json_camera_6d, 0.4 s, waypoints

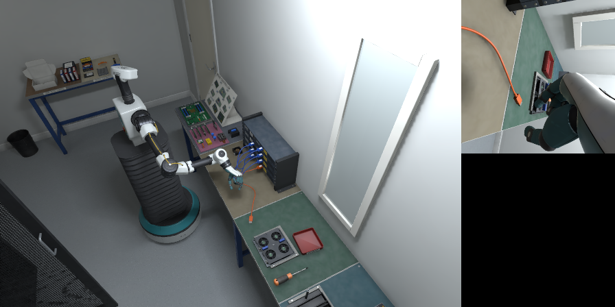R 31 211 1816, -5 100 6, 99 6 -15, 20, tips 15 22 124, 15 71 125, 7 44 74, -10 40 66, -21 39 60. Base. Camera 1564, -6 -71 -70
{"arm": {"position": [0.031, 0.211, 1.816], "rotation": [0.155, -0.049, 0.987, 0.987, 0.057, -0.152], "gripper": 0.020, "thumb": [0.015, 0.022, 0.124], "index": [0.015, 0.071, 0.125], "middle": [0.007, 0.044, 0.074], "ring": [-0.010, 0.040, 0.066], "little": [-0.021, 0.039, 0.060]}, "base": [0.000, 0.000, 0.000]}

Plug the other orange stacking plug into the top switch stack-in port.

{"arm": {"position": [0.031, 0.212, 1.816], "rotation": [0.160, -0.050, 0.986, 0.986, 0.057, -0.157], "gripper": 0.020, "thumb": [0.014, 0.024, 0.124], "index": [0.015, 0.071, 0.125], "middle": [0.007, 0.044, 0.074], "ring": [-0.010, 0.040, 0.065], "little": [-0.021, 0.039, 0.060]}, "base": [-0.008, -0.072, -0.009]}
